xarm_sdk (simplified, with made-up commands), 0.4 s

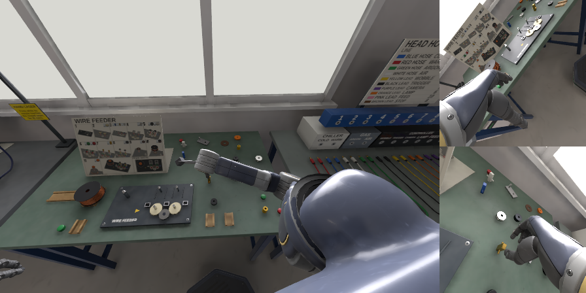R 489 -219 82, 0 1 -100, 83 -56 0, 16, tips 15 25 124, 15 68 125, 6 43 75, -10 40 67, -22 39 60. L 403 438 133, 0 0 -100, -62 78 0, 96, tips 15 12 123, 21 -106 124, 4 -106 125, -13 -107 122, -28 -104 102. Base. Head -32 43. Camera 103 -42 646, 62 -38 -69, -52 -85 0
right.set_servo_cartesian([489.0, -218.8, 81.6, -179.7, -0.2, 56.2])
right.set_gripper_position(141)
right.move_thumb(15.2, 25.0, 124.4)
right.move_index(15.2, 68.4, 125.5)
right.move_middle(6.3, 43.5, 74.6)
right.move_ring(-10.1, 40.3, 66.6)
right.move_little(-21.5, 39.0, 60.1)
left.set_servo_cartesian([402.9, 438.0, 132.5, 179.9, -0.1, -141.6])
left.set_gripper_position(850)
left.move_thumb(15.1, 12.0, 123.1)
left.move_index(21.1, -105.7, 124.2)
left.move_middle(4.0, -106.2, 125.3)
left.move_ring(-12.5, -106.9, 121.5)
left.move_little(-28.1, -104.4, 102.2)
base.move(0.0, 0.0, 0.0)
head.move(-31.6, 43.3)

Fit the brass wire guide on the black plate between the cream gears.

right.set_servo_cartesian([488.6, -218.5, 61.0, -180.2, -0.1, 56.7])
right.move_thumb(15.2, 25.2, 124.4)
right.move_index(15.1, 68.7, 125.5)
right.move_middle(6.2, 43.5, 75.0)
right.move_ring(-10.2, 40.3, 66.7)
right.move_little(-21.3, 39.1, 60.1)
